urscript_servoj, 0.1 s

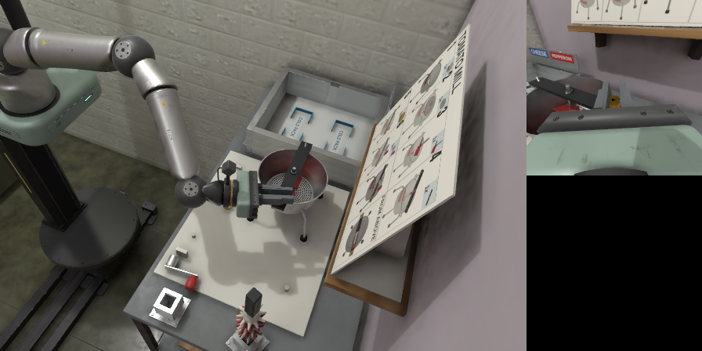R joints -13 77 -53 69 -21 -70 -126, 871 -59 197, 91 41 -5, 41 -90 13, 16. Torso joints 583. Base. Camera 966 -589 918, -18 60 -78, 93 37 7
servoj([-0.2287, 1.3388, -0.9283, 1.2056, -0.3681, -1.2138, -2.1958])
rq_move(218)
set_torso([0.583])
set_base([0.000, 0.000, 0.0000])

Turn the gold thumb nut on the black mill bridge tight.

servoj([-0.1986, 1.3730, -0.9015, 1.0765, -0.3886, -1.1139, -2.1120])
set_base([0.000, 0.000, 0.0004])
